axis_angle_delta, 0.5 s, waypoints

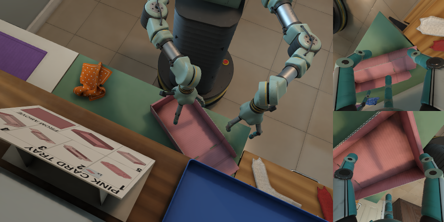R 624 21 96, 5 4 -100, -98 17 -4, 142, tips 0 -82 147, 71 41 147, -71 41 146. L 660 264 129, 19 -10 -98, 46 89 0, 88, tips 0 56 147, 43 -26 147, -44 -25 147. Base. Camera 1122 56 1191, -38 -8 -92, -28 96 3

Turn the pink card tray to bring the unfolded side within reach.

right position: 0.7 1.5 -0.1; rotation: 0.04 -0.04 -1.00 14.4; thumb: 0.0 0.0 0.0; index: 0.0 0.0 0.0; middle: 0.0 0.0 0.0
left position: 0.0 -0.1 0.0; rotation: -0.18 0.23 0.96 22.5; gripper: 8.8; thumb: 0.0 0.0 0.0; index: 0.0 0.1 0.0; middle: 0.0 0.0 0.0
base: 0.0 0.0 0.0
